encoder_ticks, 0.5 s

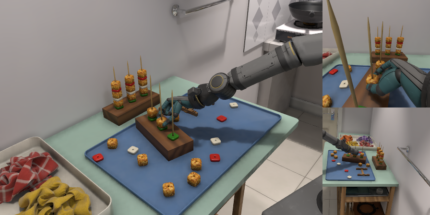R joints 32 32 59 110 21 2 4, 529 257 71, 0 71 -70, 100 1 1, 13, tips 15 21 104, 16 55 106, 6 38 53. Torso joints 383. Base. Camera -141 634 578, 75 -42 -51, -51 -86 -5
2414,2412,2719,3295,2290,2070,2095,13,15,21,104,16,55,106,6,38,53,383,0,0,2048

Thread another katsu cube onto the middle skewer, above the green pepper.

2413,2404,2717,3293,2292,2078,2098,18,15,17,105,17,59,106,5,37,54,383,0,0,2048
